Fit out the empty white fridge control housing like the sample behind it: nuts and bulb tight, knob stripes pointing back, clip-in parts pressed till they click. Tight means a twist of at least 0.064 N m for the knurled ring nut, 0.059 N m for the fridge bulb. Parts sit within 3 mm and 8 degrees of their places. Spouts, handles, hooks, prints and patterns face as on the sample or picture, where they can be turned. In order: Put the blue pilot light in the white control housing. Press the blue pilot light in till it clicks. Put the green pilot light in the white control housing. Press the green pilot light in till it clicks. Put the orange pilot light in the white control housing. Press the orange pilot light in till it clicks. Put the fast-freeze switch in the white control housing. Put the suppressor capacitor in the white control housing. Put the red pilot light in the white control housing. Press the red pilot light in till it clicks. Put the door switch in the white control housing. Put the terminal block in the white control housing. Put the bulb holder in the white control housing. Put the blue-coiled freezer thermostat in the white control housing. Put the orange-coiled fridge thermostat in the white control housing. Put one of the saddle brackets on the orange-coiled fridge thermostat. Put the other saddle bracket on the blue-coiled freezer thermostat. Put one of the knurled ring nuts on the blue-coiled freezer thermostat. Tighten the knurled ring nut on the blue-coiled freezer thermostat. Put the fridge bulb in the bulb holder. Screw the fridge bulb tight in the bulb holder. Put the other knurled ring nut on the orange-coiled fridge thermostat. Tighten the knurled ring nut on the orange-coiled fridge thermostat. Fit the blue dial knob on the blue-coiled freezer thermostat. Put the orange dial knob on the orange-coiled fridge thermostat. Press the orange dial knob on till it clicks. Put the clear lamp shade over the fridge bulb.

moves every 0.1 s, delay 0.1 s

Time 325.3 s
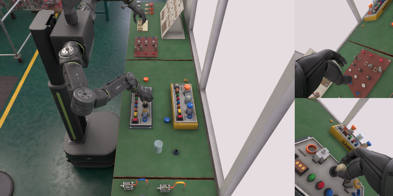C547 R500757486499600501600501500018t512523605i520553606m505554605r492534553l482533548e437692424 L487724638500600500403500525036t513485605i520436606m506436605r491466555l482467550e400699677

R499500499499523499500
hold
hold
hold
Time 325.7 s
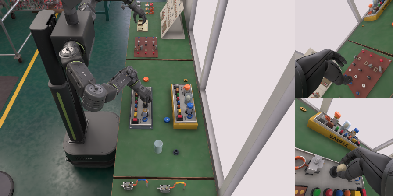C547 R500757486501600500593499463018t512523605i520553606m505554605r492534553l482533548e446691429 L487724638500600500403500525036t513485605i520436606m506436605r491466555l482467550e400699677

Rt502504499i500498499
R499500500500499500500t500501500i500499500
R499500500500498500500t500499500i500501500m500501500
R499499499500494500500t500499500i500502500m500502500
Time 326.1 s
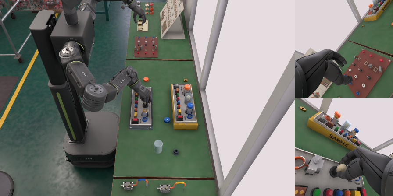C547 R500757486501600500593499463019t512522605i520553606m505554605r492534553l482533548e446691429 L487724638500600500403500525036t513485605i520436606m506436605r491466555l482467550e400699677

R499499499500477501500t500498500i500502500m500503500
R500498499500457501500t500497500i500503500m500503500
R500498499500443500500t500495500i500507500m500506500
R501497499501439499500t500497499i500505499m500504500r500500501l500500501e467495487 Le501501500
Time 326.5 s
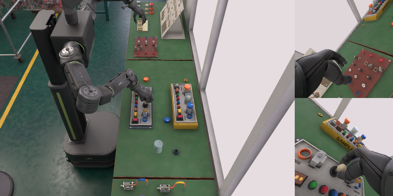C547 R500757486499600500600501496024t512520605i520556606m506557605r492534553l482533548e440691426 L487724638500600500403500525036t513485605i520436606m506436605r491466555l482467550e400699677

R501498499501441499500t501499499m500501500r500500502
R502497500501445499500e492498497
R501498501501447499500m500499500l501500501
R499498502501447499500
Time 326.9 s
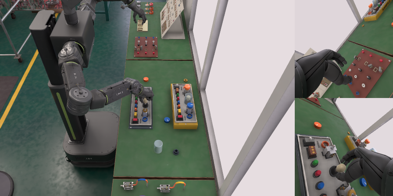C547 R500757486499600499578502562029t513518604i520560605m506560605r492534555l482533549e432689422 L487724638500600500403500525036t513485605i520436606m506436605r491466555l482467550e400699677

R498498502502444499500
R498498502502442499500
R498499501502439500500
R499499500501437500500e542502521
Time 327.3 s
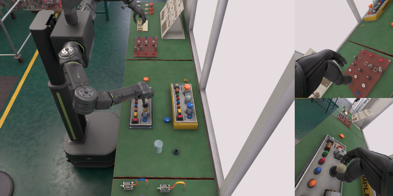C547 R500757487500600499521501598029t513518604i520560605m506560605r492534555l482533550e437690424 L487724638500600500403500525036t513485605i520436606m506436605r491466555l482467550e400699677

R499500499501435500500e547497527 Le501498500
R499500499501438500500
R499501499500457500500
R499500499499478500500
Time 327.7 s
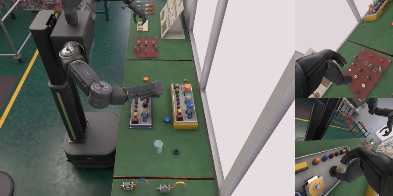C547 R500757486500600501448499585029t513518604i520560605m506560605r492534555l482533550e452690433 L487724638500600500403500525036t513485605i520436606m506436605r491466555l482467550e400699677

R498500499499493500500
hold
hold
Rt500502500i500498500m500498500
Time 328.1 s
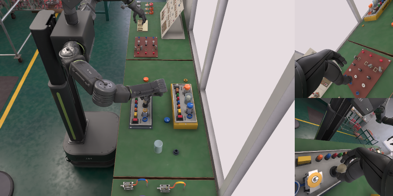C547 R500757486500600501438499579029t513518604i520560605m506560605r492534555l482533550e455691436 L487724638500600500403500525036t513485605i520436606m506436605r491466555l482467550e399699677

R499500500500501500500t500505500i500496500m500496500
R499500500500503500500m500496500
R499499499500508500500t500504500i500496500m500496500
R499499500500527500500t500504500i500496500m500496500e483497487 Le502499500
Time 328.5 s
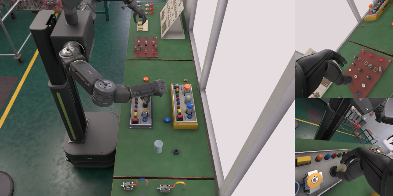C547 R500757486499600501440499580021t513522604i520557605m505556605r492534555l482533550e455691435 L487724638500600500403500525036t513485605i520436606m506436605r491466555l482467550e400699677

R499499500500547500500t500504500i500496500m500495500
R498498500500559500500t500499500i499496500m500501500
R498498500500561500500t500502499i499500500m500499499
R499498501501556499500t501503499r500500499l500500499e463496482
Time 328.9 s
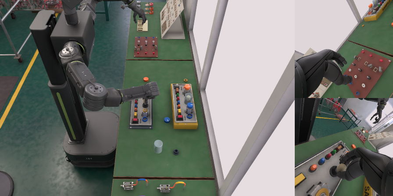C547 R500757486499600499491501600019t512522605i520554605m506555606r492534555l482533550e446690429 L487724638500600500403500525036t513485605i520436606m506436605r491466555l482467550e400699677

R500498501501551499500
R500499501501546499500i500499500r500500498
R499499501501543499500t500502500
R499499500501541499500m500499500
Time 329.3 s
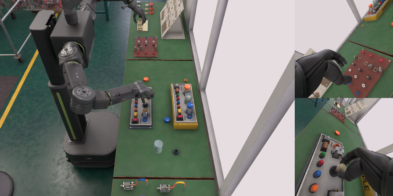C547 R500757486500600499551501586019t513523604i520555605m506554605r492534554l482533549e435689424 L487724638500600500403500525036t513485605i520436606m506436605r491466555l482467550e400699677

R500499500501541500500
R500499500501541500500l500501499
R500499500500542500500
R500498499500545499500t501503499
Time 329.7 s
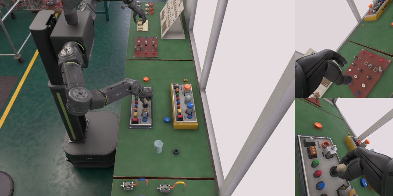C547 R500757486499600500586501551019t512523605i520554605m506554605r492534553l482533548e431690422 L487724638500600500403500525036t513485605i520436606m506436605r491466555l482467550e400699677

R500499499500550499500
R500500500500557499500
R499501500500559499500e544500522
R499500500499543499500
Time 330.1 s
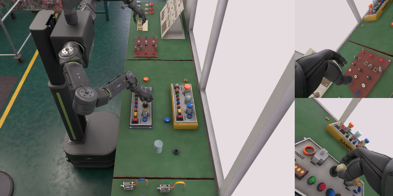C547 R500757486499600501600501491019t512523604i520554606m506555605r492534553l482534548e437691424 L487724638500600500403500525036t513485605i520436606m506436605r491466555l482467550e400699677

R499500499499522499500
hold
Rt502503500
hold
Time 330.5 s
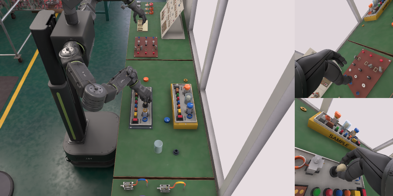C547 R500757486501600500593499463019t512523604i520554606m506554605r492534553l482534548e446691429 L487724638500600500403500525036t513485605i520436606m506436605r491466555l482467550e400699677

Rt501502500
R499500500t500501500m500499500
Rt499499500i500501500m500501500
R499500500500499500500t499498500m500502500
R499500499500495500500t500498500i500502500m500503500
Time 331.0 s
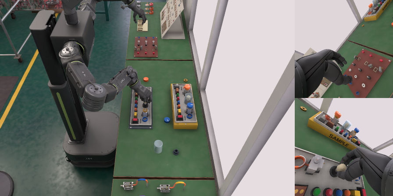C547 R500757486500600500593500463020t512522605i520555606m506555605r492534553l482534548e446691429 L487724638500600500403500525036t513485605i520436606m506436605r491466555l482467550e400699677

R499499499500477500500t500497500i500503500m500503500
R500498500500456500500i500505500m500504500r500500501l500500501
R500497499500443500500r500500502
R501497499500439500500i500502500e467495487 Le501500500
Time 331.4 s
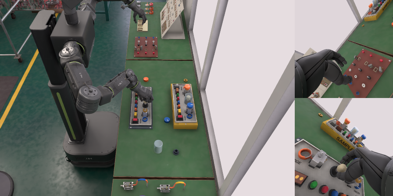C547 R500757487499600500600501496027t512519605i520559606m506559605r492534554l482534548e440691426 L487724638500600500403500525036t513485605i520436606m506436605r491466555l482467550e400699677

R501498499501441499500l500500501
R502498500501445499500
R501498501502447499500
R500498501501447499500l500499501
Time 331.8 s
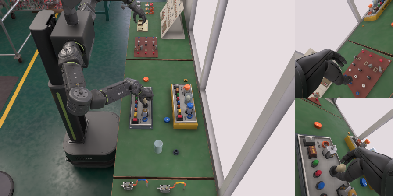C547 R500757486499600499578502562028t512519605i520560606m506560605r492534555l482534549e432689422 L487724638500600500403500525036t513485605i520436606m506436605r491466555l482467550e400699677

R499498502502445499500t501500500
R498499502501442499500
R498499502502439500500
R498499501501436500500
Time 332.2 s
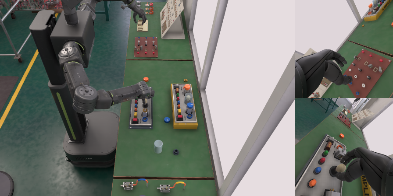C547 R500757487500600499521501598028t513519605i520560606m506560605r492534555l482533550e437689425 L487724638500600500403500525036t513485605i520436606m506436605r491466555l482467550e400699677

R499500499501435500500e545503527
R499501498501438500500
R499500499500457501500
R498500499
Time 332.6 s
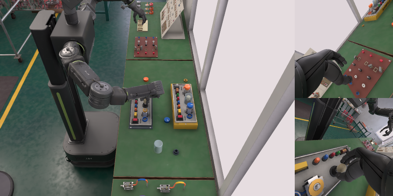C547 R500757486500600501447499585028t513519605i520560606m506560605r492534555l482533550e452691433 L487724638500600500403500525036t513485605i520436606m506436605r491466555l482467550e400699677

R498500499499493500500e506498506
hold
hold
hold
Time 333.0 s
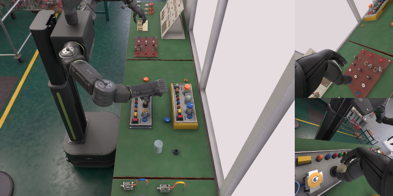C547 R499757486499600501438499579028t513519605i520560606m506560605r492534555l482533550e456691436 L487724638500600500403500525036t513485605i520436606m506436605r491466555l482467550e400699677

R499499500500501500500t500503500i500496500m500497500
R499499500t500506500i500494500m500495500
R499499500500503500500i500494500m500495500
R499500499500508500500t500505500i500494500m500495500
